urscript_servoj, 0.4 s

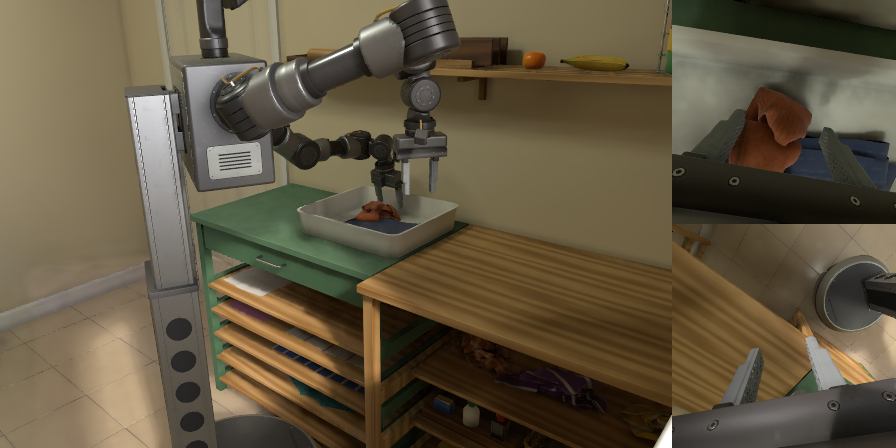R joints 121 43 -117 127 -73 15 93, 433 -290 332, 0 0 -100, -98 22 0, 48. L joints 44 16 3 48 -48 -80 -121, 670 395 69, 17 7 -98, 40 -92 0, 84. Torso joints 849. Base. Camera -150 -1420 704, 30 89 -34, 94 -33 -4
servoj([2.1106, 0.7509, -2.0386, 2.2185, -1.2713, 0.2547, 1.6314]) # right
rq_move(143) # right
servoj([0.7680, 0.2785, 0.0567, 0.8465, -0.8347, -1.4046, -2.1139]) # left
rq_move(61) # left
set_torso([0.849])
set_base([0.000, 0.000, 0.0000])

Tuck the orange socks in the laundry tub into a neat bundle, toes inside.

servoj([0.7693, 0.2931, -0.0185, 0.7770, -0.7615, -1.3103, -2.1428]) # left
set_base([0.000, 0.000, -0.0001])
